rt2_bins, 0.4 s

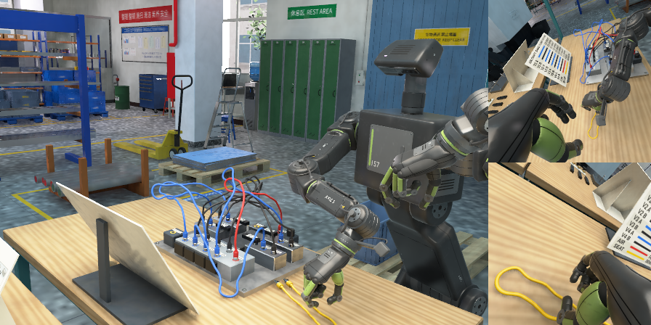R 463 188 51, 0 0 -100, 99 -11 0, 12, tips 17 28 106, 18 66 107, 7 43 75, -10 40 66, -21 39 60. L 403 352 352, -18 -15 -97, -65 76 0, 34, tips 15 -23 124, 24 -71 125, 6 -71 125, -10 -41 66, -21 -39 60. Base. Camera 1087 925 612, -47 -85 -23, -88 47 3

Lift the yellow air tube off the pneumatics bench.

0 127 129 94 129 128 126 223 128 128 128 128 128 128 128 128 128 128 128 128 128 128 128 128 128 128 128 128 128 166 128 128 128 128 128 128 128 128 128 128 128 128 128 128 128 128 128 128
